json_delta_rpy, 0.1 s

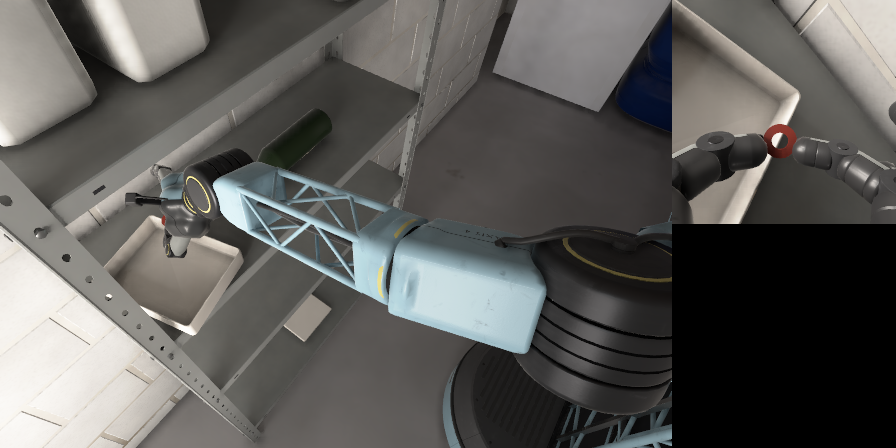R 943 476 76, 67 11 -73, 57 -70 42, 19, tips 0 -25 158, 30 94 176, 0 17 161, -30 95 176. Camera 399 650 701, 36 -47 -81, -79 -61 0

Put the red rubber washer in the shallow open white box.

{"arm": {"position": {"x": -8.9, "y": 8.3, "z": -0.2}, "rotation": {"roll": -2.5, "pitch": 0.0, "yaw": 3.8}, "grip": 0.03}}
